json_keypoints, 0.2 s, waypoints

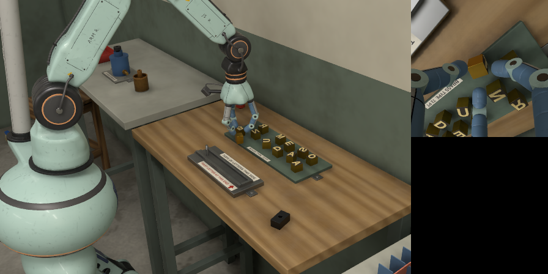R 447 -102 58, -1 0 -100, 96 28 -1, 32, tips 0 -24 147, 21 12 146, -21 12 147. Base. Camera -289 -1203 756, 43 76 -48, 85 -53 -8
{"arm": {"points": [447.6, -102.0, 178.2, 421.9, -109.6, 58.4, 472.0, -94.8, 58.1], "thumb": [0.0, -23.9, 147.0], "index": [21.1, 11.8, 146.2], "middle": [-20.9, 12.2, 146.9]}, "base": [0.0, 0.0, 0.000]}

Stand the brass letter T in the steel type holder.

{"arm": {"points": [446.7, -103.7, 171.2, 421.4, -110.6, 51.2, 471.6, -95.4, 51.2], "thumb": [0.0, -23.7, 146.9], "index": [21.4, 12.3, 146.4], "middle": [-21.2, 12.5, 147.0]}, "base": [-0.1, 0.0, 0.000]}
